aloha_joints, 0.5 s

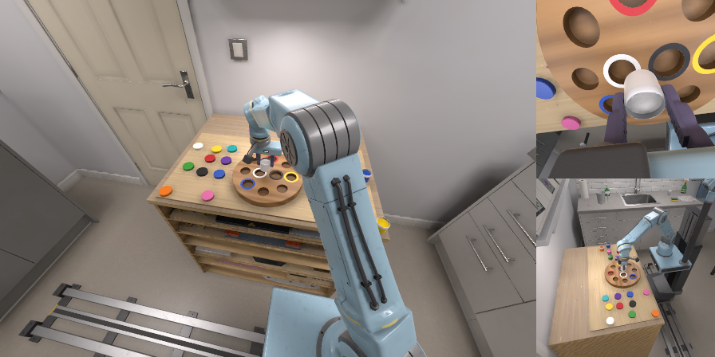R joints -39 37 -10 80 -13 74 8, 543 324 101, 0 2 -100, 0 -100 -2, 38. Torso joints 455. Base. Camera 19 200 583, 67 12 -73, 18 -98 0
[-0.686, 0.648, -0.167, 1.405, -0.227, 1.287, 0.138, 0.53, 0.455, 0.000, 0.000, 0.000]

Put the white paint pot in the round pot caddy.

[-0.715, 0.699, -0.170, 1.332, -0.247, 1.319, 0.167, 0.39, 0.455, 0.000, 0.000, 0.000]
